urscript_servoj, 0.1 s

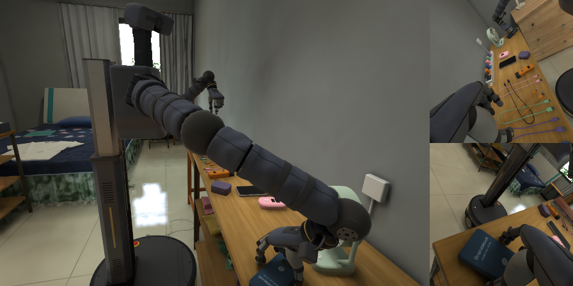R joints 68 66 -99 39 126 -98 -153, 380 -595 17, 0 0 -100, -50 87 0, 81, tips 15 -1 125, 24 95 125, 7 95 126, -10 41 64, -22 40 58. L joints 35 58 -5 120 101 -99 -26, 400 269 274, 0 0 -100, -29 96 0, 28, tips 15 -17 124, 15 -76 125, 7 -43 74, -10 -40 66, -21 -39 60. Torso joints 678. Base. Camera 139 -950 442, 21 94 -28, 98 -21 3
servoj([1.1891, 1.1516, -1.7350, 0.6794, 2.1982, -1.7056, -2.6740]) # right
rq_move(40) # right
set_thumb([0.015, -0.001, 0.125]) # right
set_index([0.024, 0.095, 0.125]) # right
set_middle([0.007, 0.095, 0.126]) # right
set_ring([-0.010, 0.041, 0.064]) # right
set_little([-0.022, 0.040, 0.058]) # right
servoj([0.6173, 1.0154, -0.0902, 2.0986, 1.7704, -1.7272, -0.4462]) # left
rq_move(182) # left
set_thumb([0.015, -0.017, 0.124]) # left
set_index([0.015, -0.076, 0.125]) # left
set_middle([0.007, -0.043, 0.074]) # left
set_ring([-0.010, -0.040, 0.066]) # left
set_little([-0.021, -0.039, 0.060]) # left
set_torso([0.678])
set_base([0.000, 0.000, 0.0000])

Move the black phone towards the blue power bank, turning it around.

servoj([1.2099, 1.1764, -1.7304, 0.7186, 2.1857, -1.7125, -2.6522]) # right
set_thumb([0.015, -0.002, 0.125]) # right
set_middle([0.006, 0.095, 0.126]) # right
set_ring([-0.010, 0.041, 0.065]) # right
set_little([-0.021, 0.040, 0.059]) # right
servoj([0.6157, 1.0163, -0.0885, 2.0995, 1.7713, -1.7268, -0.4464]) # left
rq_move(181) # left
set_ring([-0.010, -0.041, 0.066]) # left
set_base([0.000, 0.000, 0.0002])
